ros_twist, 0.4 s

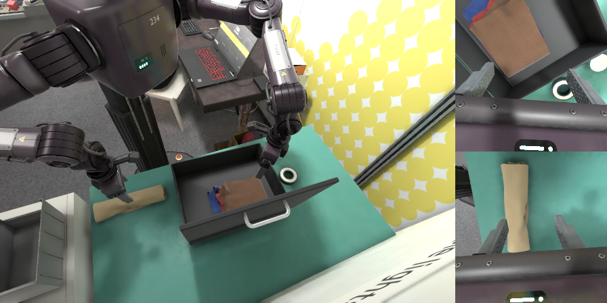R 246 -310 186, 7 11 -99, 87 -49 0, 68. L 558 29 201, -10 -10 -99, -22 97 -8, 107. Base. Camera 655 -407 848, -28 50 -82, 83 56 6

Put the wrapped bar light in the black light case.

right_twist: {linear: {x: -0.044, y: 0.006, z: -0.061}, angular: {x: -0.09, y: 0.06, z: -0.08}}
right_gripper: {position: 0.068}
left_twist: {linear: {x: 0.068, y: 0.119, z: -0.001}, angular: {x: 0.03, y: 0.06, z: 0.60}}
left_gripper: {position: 0.107}
cmd_vel: {linear: {x: 0.000, y: 0.000}, angular: {z: 0.000}}
